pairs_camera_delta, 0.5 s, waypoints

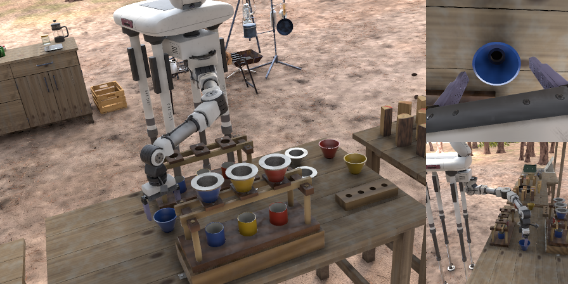R -175 243 1627, 13 89 44, -82 35 -46, 110. Base. Camera 1010, -12 -89 -45

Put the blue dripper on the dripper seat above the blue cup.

position x=+4 y=+28 z=+14 rotation rx=+0.3 ry=+0.6 rz=+0.5 | base forward=+0 left=+0 turn_left=+0.0
